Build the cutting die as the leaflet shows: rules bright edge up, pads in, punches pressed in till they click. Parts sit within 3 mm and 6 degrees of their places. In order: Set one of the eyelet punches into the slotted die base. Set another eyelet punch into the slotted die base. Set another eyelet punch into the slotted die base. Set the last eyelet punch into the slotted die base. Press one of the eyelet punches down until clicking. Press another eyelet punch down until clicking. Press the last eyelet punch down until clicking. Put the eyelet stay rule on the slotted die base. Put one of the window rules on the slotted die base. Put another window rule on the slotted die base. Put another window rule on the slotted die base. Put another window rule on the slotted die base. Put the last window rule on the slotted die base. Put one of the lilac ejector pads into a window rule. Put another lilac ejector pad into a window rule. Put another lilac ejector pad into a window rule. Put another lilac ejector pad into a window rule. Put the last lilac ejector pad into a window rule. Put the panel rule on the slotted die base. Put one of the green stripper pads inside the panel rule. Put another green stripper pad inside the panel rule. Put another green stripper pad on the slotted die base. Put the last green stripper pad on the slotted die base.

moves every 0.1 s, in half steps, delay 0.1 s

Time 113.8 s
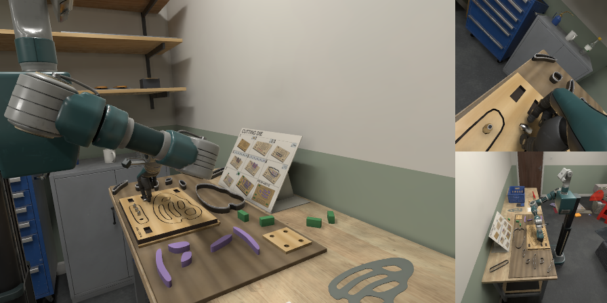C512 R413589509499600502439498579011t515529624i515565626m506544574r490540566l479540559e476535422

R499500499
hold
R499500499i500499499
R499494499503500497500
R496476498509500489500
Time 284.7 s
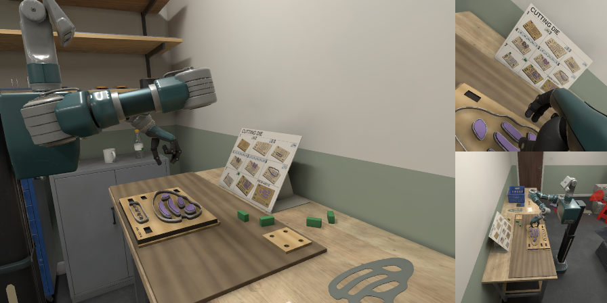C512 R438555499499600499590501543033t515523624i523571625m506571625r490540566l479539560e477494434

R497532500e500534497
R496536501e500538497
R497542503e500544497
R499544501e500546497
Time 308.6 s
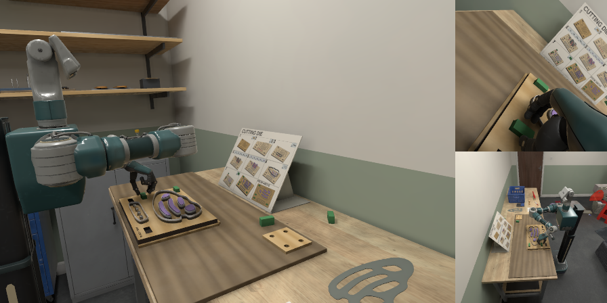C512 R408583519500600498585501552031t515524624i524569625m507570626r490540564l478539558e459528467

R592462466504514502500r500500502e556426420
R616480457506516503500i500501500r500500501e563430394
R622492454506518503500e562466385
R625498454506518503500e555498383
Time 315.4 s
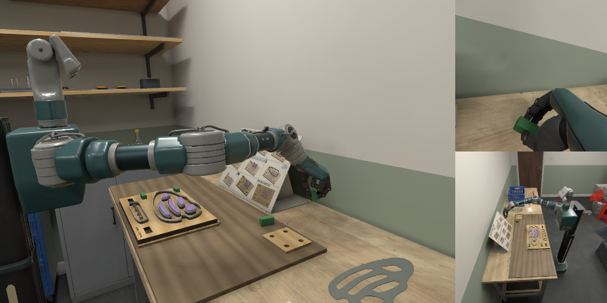C512 R557578469499598519598504483012t515534624i523561625m506561625r490543556l478542551e480526396

R371500538500484503500
R371500538500484503500e494492473
R371500538498482504500
R370498540498482504500
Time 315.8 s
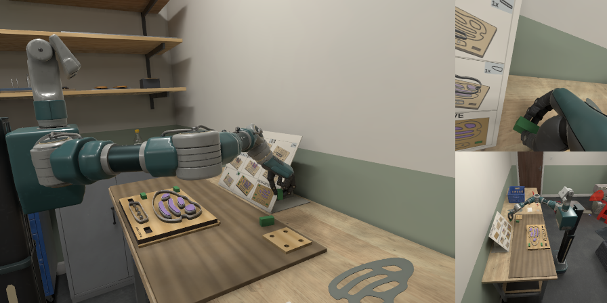C512 R530578477496598519600505495012t515534624i523561625m506561625r490543556l478542551e479524389

R370500540498484504500
R371500538500484503500e501494507
R371500538500482503500e504494519
R369500538497482503500e506494530
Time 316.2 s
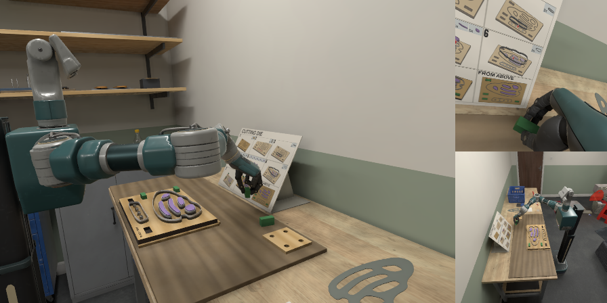C512 R503578484493598518600506506012t515534624i523561625m506561625r490543556l478542551e479524390

R370500540497484503500e509494538
R371500538498484504500e507496551
R371498538500484503500e507492557
R371500538499484501500
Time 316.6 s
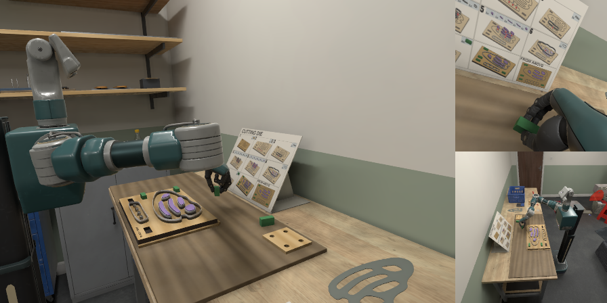C512 R476578491489598515598508518012t515534624i523561625m506561625r490543556l478542551e481522401

R371500538497484503500
R371500538498482504500
R371500538499482501500e493492597
R370500537499484501500
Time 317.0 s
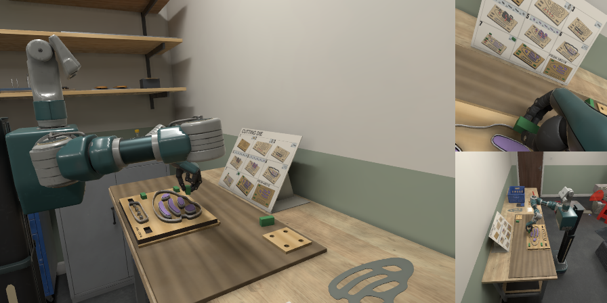C512 R449578499486598513595510530012t515534624i523561625m506561625r490543556l478542551e480521421

R370500537499484501500
R371500538499484501500
R373498537499484501500e451496617
R373500537497484503500
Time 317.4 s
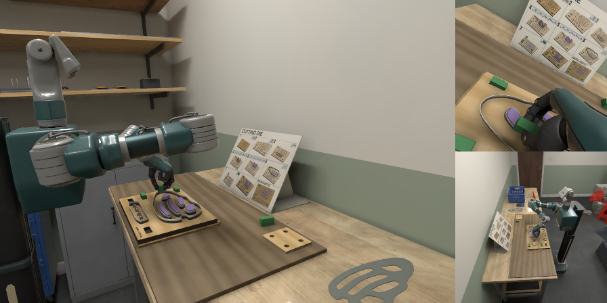C512 R425578505485598510591510540012t515534624i523561625m506561625r490543556l478542551e475521440

R379506534497484503500
R391514530499486501500t500517495i499491497
R426528520501490501500
R462538509
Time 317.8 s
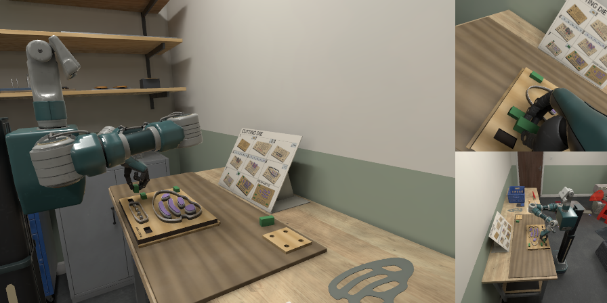C512 R398580512483598507586512550012t515534624i523561625m506560625r490543556l478542551e460523466

R487528501
R497510500
hold
hold
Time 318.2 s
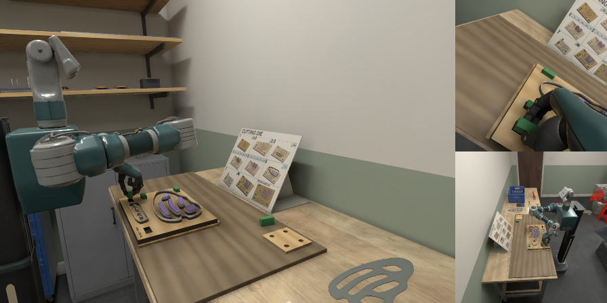C512 R395585513482598507585512551012t515533625i523561625m506560625r490543556l478542551e459525467

hold
hold
R499500499
R501502499
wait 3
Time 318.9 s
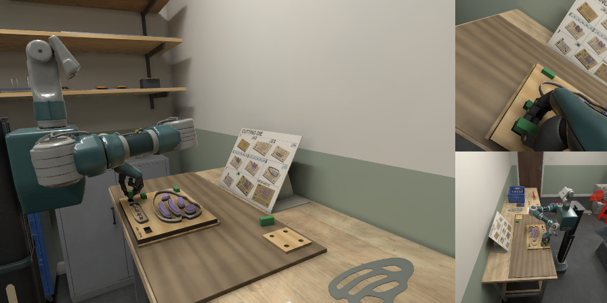C512 R396585513482598507585512551012t515533625i523561625m506560625r490543556l478542551e459525467

R497502500
R499506499
R499510499499502501500e501516499
R500512500e507524496
R500510500e506530497
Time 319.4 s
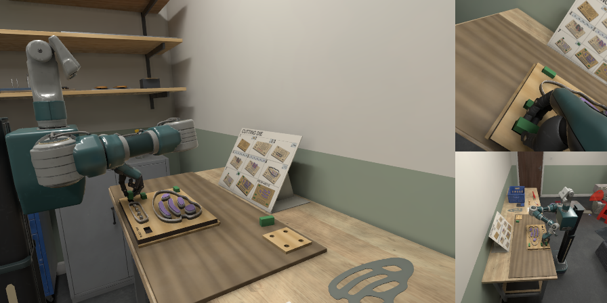C512 R396587513481598507586513550012t515533625i523561625m506560625r490543556l478542551e459528467

R500508500e504524496
R499506501501500499500
R497502503506500495500
R493502498512498486500e487514512
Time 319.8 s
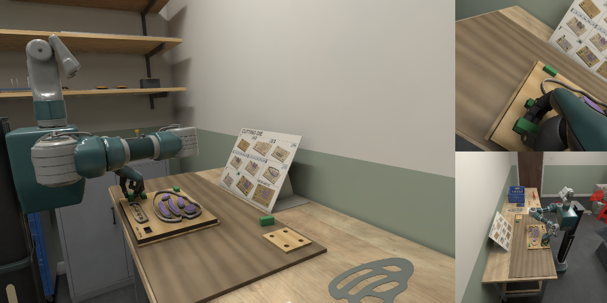C512 R396588514482598507586512550012t514533625i523560625m506560625r490543556l478542551e459531467

R492504494519498485500e491536508
R495506494523498492500e503546494
R499508493520500501500e509550483
R499508496511500503500e508540485
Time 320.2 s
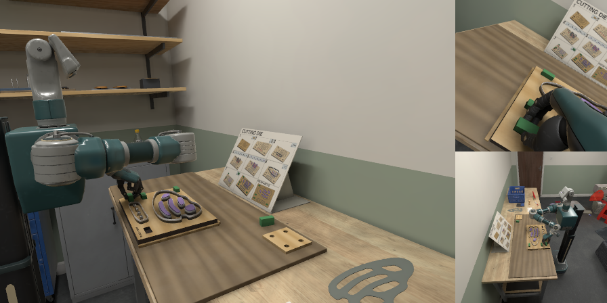C512 R395589513488597521585499552012t514533625i523560625m506560624r490543556l478542551e459539466

R499508499e502530490
R499508499e499526493
R499508499e499526493
R497500500500500500500e500498500
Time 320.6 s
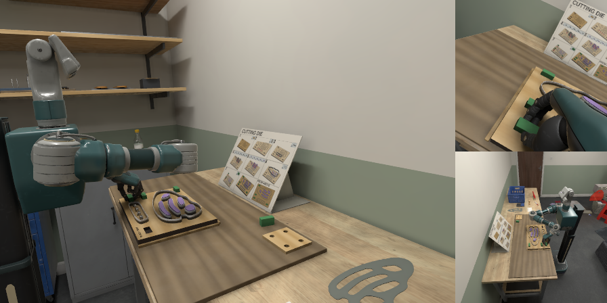C512 R396590513487596524586499552012t515533625i523560625m506560624r490543556l478542551e459544465

Re501490501
hold
Rt501519493i500492497m500492497
hold
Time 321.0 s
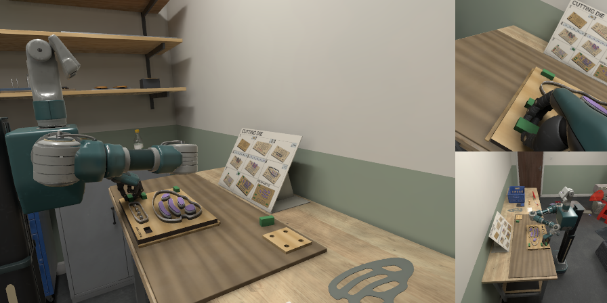C512 R395590513487596524586499552012t515533625i523560625m506560624r490543556l478542551e459544465

hold
Rt501517494i499494498e500508497
R499498501t500508498i499497499m500496499e499516496
Rt500499500i499500500m499500500e499514496
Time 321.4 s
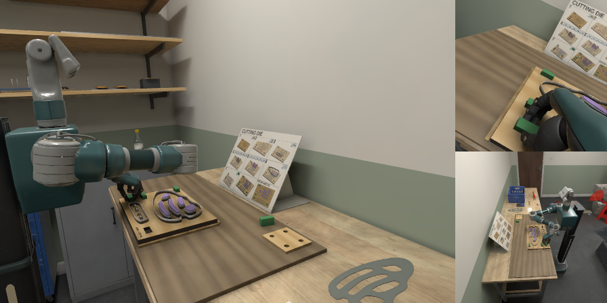C512 R395590513487596524586499552012t515533625i525560625m506560624r490543556l478542551e459545465

Ri500501500m500501500
Rt500499500i500502500m500502500
Rt500499500i500502500m500502500
Rt500497500i500504500m500504500
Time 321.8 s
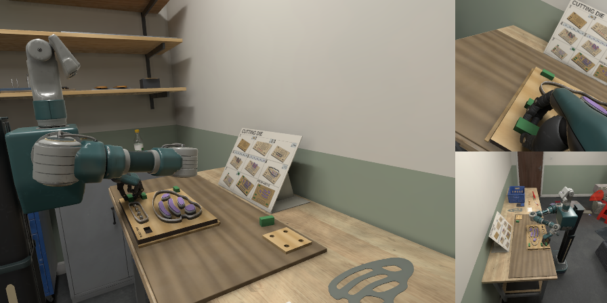C512 R396589513487596524586499552017t515530625i524562625m506562625r490543556l478542551e459546465

Rt500496499i500504500m500504500r500498504l501498503
Ri500502500r500499504l500499503
Rt500499500r500498507l500499504
R499496499l500499502
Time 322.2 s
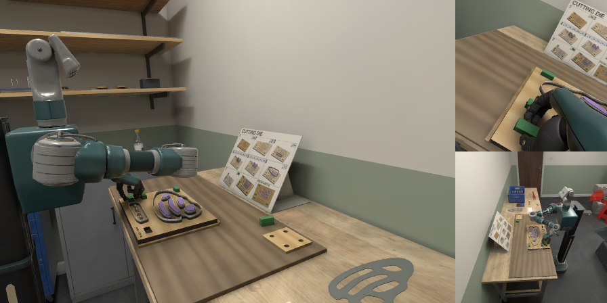C512 R396589513487596524586499552024t515527624i524566625m506566625r490541559l478541554e459546465

R499474499r500500504l501498504
R497448500t500498500i500503500m500503500r500500502e503472506
R497432500t500496500i500505500m500504500r500500502l501499503e501442510
R497430500m500504500e503420509
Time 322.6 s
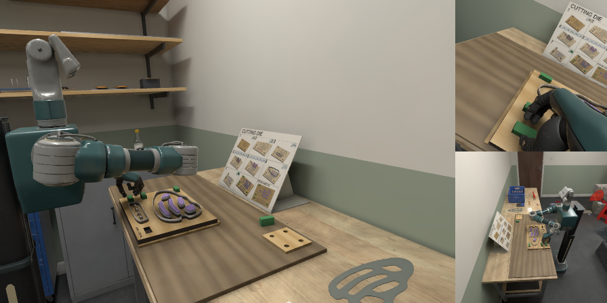C512 R396582513487596524585499552027t515526625i524567625m506568625r490541565l478539558e459540466

R497452500r500500501e501440504
Rl500501501
hold
hold
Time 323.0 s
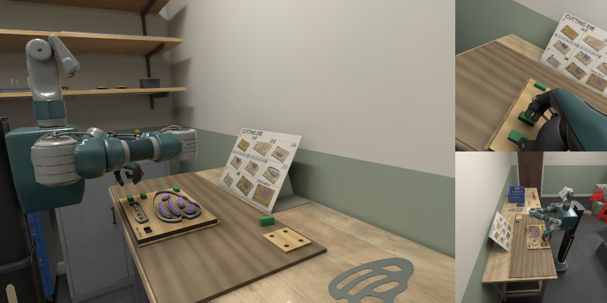C512 R395574513487596524585499552033t515523625i524571625m506571625r490540566l479539559e459532467

hold
hold
B498494500
B495485500
B490473499
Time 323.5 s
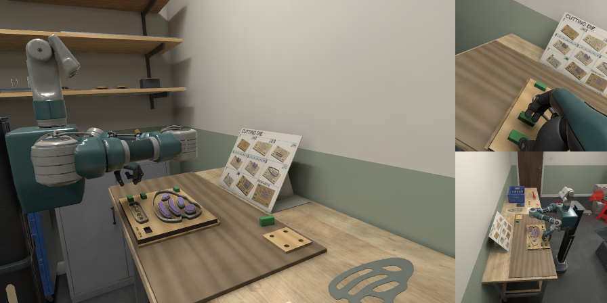C512 R396575512487596523585499552033t515523625i524571625m506571625r490540566l478539560e460533464

B486463498
B483454498
B482448498
R499500499 B480444498
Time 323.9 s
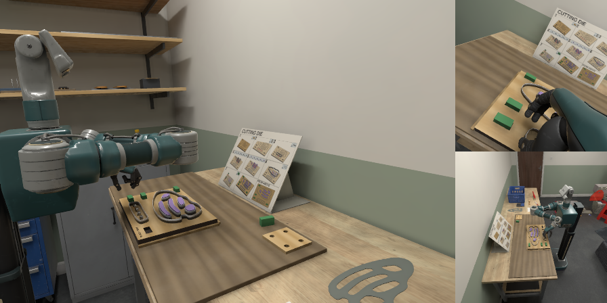C512 R399574494487596524586499551033t515523625i524571625m506571625r490540566l478539560e463533444

B480442498
B480442499
B480445499
B481449498
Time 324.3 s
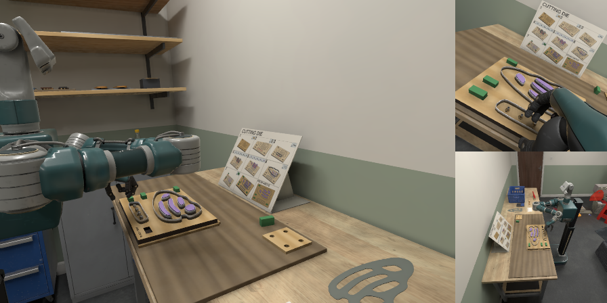C512 R403574468487596524586499551033t515523625i524571625m506571625r490540566l478539560e467533418

B484456498
B487464499
B491474499
B495484500
